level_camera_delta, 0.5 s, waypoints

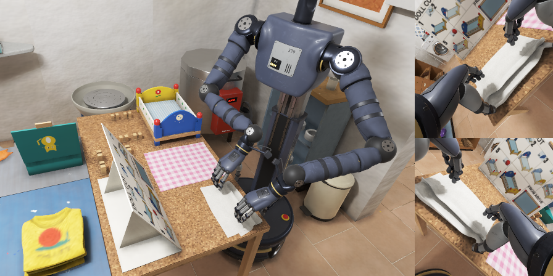R 174 816 842, -2 100 -1, -77 -2 -63, 80, tips 15 -1 124, 21 94 125, 4 94 125, -12 95 121, -27 96 107. L 247 814 689, -1 100 0, 99 1 17, 80, tips 15 1 124, 21 -95 125, 4 -95 125, -12 -95 122, -28 -95 107. Base. Camera 859, 6 58 81, 99 -11 0

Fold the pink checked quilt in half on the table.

R493408506500500500499t500500500i500499500m500501500r500500500l500500500 L452465544500500500499t501500500i500500500m500500500r500499500l501500500
